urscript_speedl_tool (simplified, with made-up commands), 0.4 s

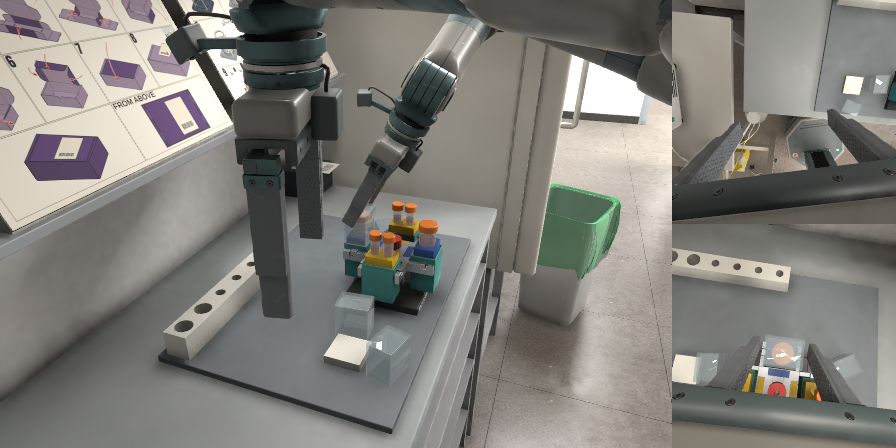R 32 416 881, -42 89 17, 39 1 92, 71. L -43 253 429, 0 100 0, 16 0 99, 128. Base. Camera 1484, -1 45 89, 100 2 0

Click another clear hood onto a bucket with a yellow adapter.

right: speedl(in_tool([0.007, -0.002, -0.013, -0.01, -0.01, 0.00]), a=5)
right: rq_move(114)
left: speedl(in_tool([0.000, 0.000, 0.000, 0.00, 0.00, 0.00]), a=5)
left: rq_move(0)
set_base([0.000, 0.000, 0.000])
